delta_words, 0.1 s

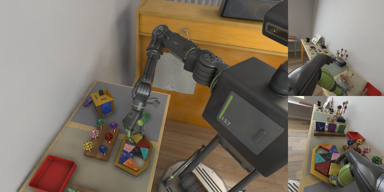R -11 716 425, 23 93 -29, -75 -1 -66, 25, tips 15 19 124, 16 73 125, 6 45 63, -10 43 56, -22 42 51. L 79 410 0, -77 55 32, 51 24 83, 96, tips 15 12 123, 21 -106 124, 4 -106 125, -13 -107 122, -28 -104 102. Base. Camera 755, 2 72 70, 100 -3 0

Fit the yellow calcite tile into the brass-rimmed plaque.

R right 2 down 3 close 15t501514498i502485497m500500500r500500500l500500500 L right 0 tipaway 0 B500500500
